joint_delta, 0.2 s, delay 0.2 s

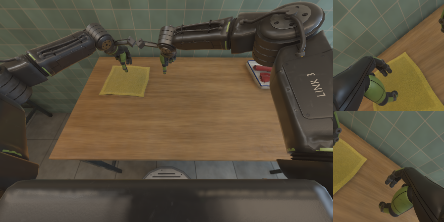R joints 104 6 -117 72 73 -57 79, 624 9 136, 2 1 -100, 100 -5 2, 46, tips 15 16 124, 24 77 125, 6 78 125, -10 40 66, -22 39 60. L joints 85 40 -85 81 62 -61 45, 638 205 135, 0 -3 -100, -100 5 0, 47, tips 15 -16 124, 24 -78 125, 6 -78 125, -10 -40 66, -21 -39 60. Torso joints 410. Base. Head 0 57. Camera 95 3 546, 54 0 -84, 0 -100 0

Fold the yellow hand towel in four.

R500502500501500501500500t500500500i500500500m500500500r500500500l500499500 L500499500500499499501499t500500500i500501499m500500500r500500500l500500500 B514576501
